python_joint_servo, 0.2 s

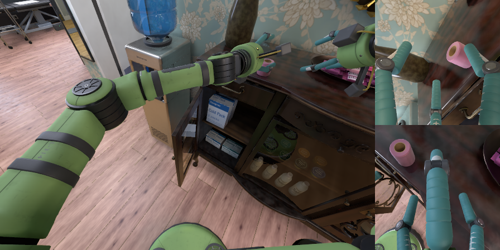R joints 47 66 -3 111 64 -91 -13, 533 -416 1151, 79 0 -61, 33 -84 44, 79. L joints 91 -5 -85 73 23 -29 -142, 596 -283 1147, 62 -77 -12, -71 -50 -50, 80. Torso joints 687. Camera 127 -5 1353, 65 -4 -75, -6 -100 0
right.servo_j([0.822, 1.147, -0.049, 1.937, 1.123, -1.586, -0.227])
right.gripper.move(0.079)
left.servo_j([1.588, -0.085, -1.490, 1.277, 0.395, -0.512, -2.487])
left.gripper.move(0.080)
torso.move(0.687)

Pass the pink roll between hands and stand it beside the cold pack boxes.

right.servo_j([0.798, 1.147, -0.032, 1.943, 1.122, -1.580, -0.228])
left.servo_j([1.580, -0.083, -1.488, 1.282, 0.384, -0.514, -2.484])
torso.move(0.664)
